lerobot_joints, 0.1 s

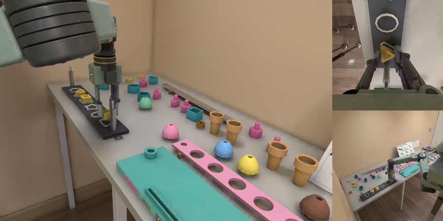R joints 57 107 -90 115 -74 83 -25, 666 14 61, 0 0 -100, 99 -13 0, 32. Torso joints 618. Base. Camera 332 -597 370, 64 65 -41, 73 -68 6
{"j1.pos": 56.8, "j2.pos": 106.8, "j3.pos": -89.8, "j4.pos": 114.9, "j5.pos": -74.4, "j6.pos": 83.2, "j7.pos": -25.5, "grip.pos": 26, "t1.pos": 618.0, "forward.pos": 0.0, "left.pos": 0.0, "turn_left.pos": 0.0}

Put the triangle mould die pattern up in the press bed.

{"j1.pos": 56.8, "j2.pos": 106.7, "j3.pos": -90.1, "j4.pos": 115.0, "j5.pos": -74.7, "j6.pos": 83.0, "j7.pos": -25.4, "grip.pos": 0, "t1.pos": 618.1, "forward.pos": 0.0, "left.pos": 0.0, "turn_left.pos": 0.0}
